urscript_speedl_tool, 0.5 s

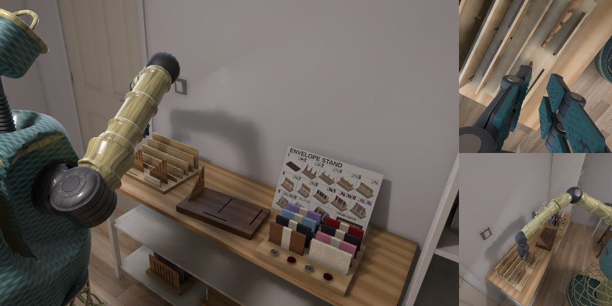R -415 707 1584, -1 100 -1, -35 -1 -94, 22. Base. Camera 1744, 1 45 89, 100 -3 0

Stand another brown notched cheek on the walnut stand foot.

speedl(in_tool([-0.123, -0.029, 0.080, 0.00, 0.00, 0.50]), a=5)
rq_move(198)
set_base([0.000, 0.000, 0.000])
